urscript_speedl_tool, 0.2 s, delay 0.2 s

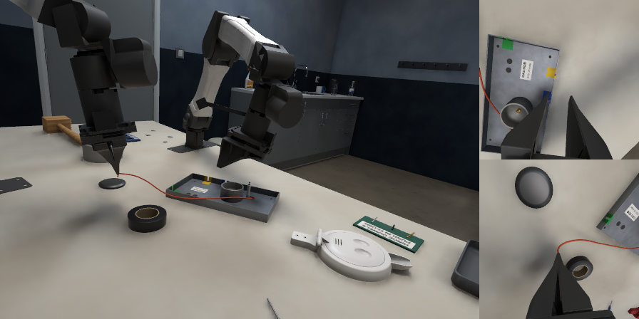R -214 192 491, 19 98 -2, 89 -17 43, 0. L -20 201 626, -23 97 7, 33 1 94, 31. Camera 1061, 3 29 96, 100 -10 0

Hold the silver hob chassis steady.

speedl(in_tool([0.114, 0.025, 0.007, -0.16, -0.12, 0.32]), a=5) # right
rq_move(255) # right
speedl(in_tool([0.000, 0.000, 0.000, 0.00, 0.00, 0.00]), a=5) # left
rq_move(149) # left
